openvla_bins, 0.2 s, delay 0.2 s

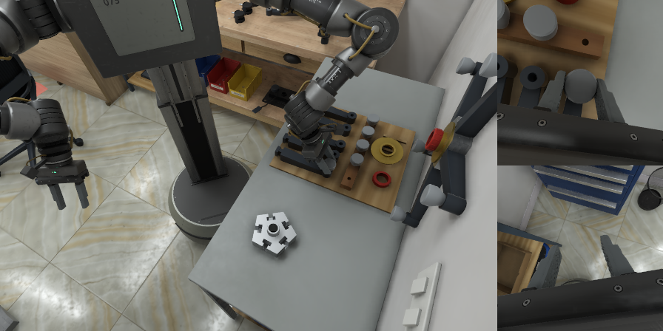R -485 106 820, 7 92 37, -100 6 4, 56. L 262 -2 961, 54 65 53, -47 76 -46, 40. Camera 884, -7 -55 -83

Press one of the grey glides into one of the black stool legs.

128 128 128 128 128 128 129 128 129 129 130 127 129 65
